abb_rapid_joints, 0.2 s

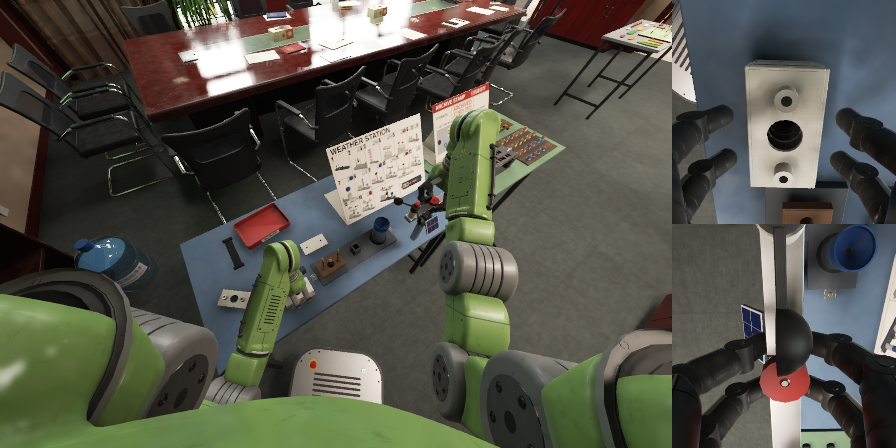R joints 6 11 81 20 120 148 75, 575 -246 273, 0 0 -100, 78 63 0, 16, tips 18 -15 145, 18 17 145, -18 17 145, -18 -16 145. L joints -8 -37 42 102 130 134 -3, 331 164 62, 0 0 -100, 78 63 0, 72, tips 18 44 146, 18 -44 146, -18 -44 146, -18 45 147. Torso joints 756. Base. Camera 105 7 812, 56 6 -83, 10 -99 0
T_ROB_R: MoveAbsJ [5.6,11.5,81.1,20.1,119.9,148.1,75.1], vmax, fine, tool0;
T_ROB_R: g_MoveTo 16.4;
T_ROB_R: Set_thumb [17.9,-15.5,145.4];
T_ROB_R: Set_index [18.4,16.9,145.2];
T_ROB_R: Set_middle [-18.4,16.7,145.1];
T_ROB_R: Set_ring [-18.4,-15.7,145.2];
T_ROB_L: MoveAbsJ [-7.7,-37.4,41.7,101.7,130.2,134.1,-3.2], vmax, fine, tool0;
T_ROB_L: g_MoveTo 71.7;
T_ROB_L: Set_thumb [18.4,43.7,146.3];
T_ROB_L: Set_index [18.4,-44.0,146.4];
T_ROB_L: Set_middle [-18.4,-44.1,146.5];
T_ROB_L: Set_ring [-18.4,44.6,146.7];
Set_torso [756.5];
Set_base [0.0,0.0,0.0];

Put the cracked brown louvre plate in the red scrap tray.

T_ROB_R: MoveAbsJ [5.6,11.6,81.2,20.0,119.8,148.2,75.0], vmax, fine, tool0;
T_ROB_R: g_MoveTo 1.7;
T_ROB_R: Set_thumb [17.9,22.6,119.4];
T_ROB_R: Set_index [17.9,-36.1,97.7];
T_ROB_R: Set_middle [-19.4,-35.3,102.1];
T_ROB_R: Set_ring [-17.4,35.1,102.2];
T_ROB_L: MoveAbsJ [-9.2,-38.4,49.6,99.6,123.0,143.9,-8.8], vmax, fine, tool0;
T_ROB_L: g_MoveTo 71.9;
T_ROB_L: Set_thumb [18.4,44.1,146.3];
T_ROB_L: Set_index [18.4,-43.7,146.4];
T_ROB_L: Set_ring [-18.4,44.8,146.6];
Set_base [0.1,0.0,0.0];
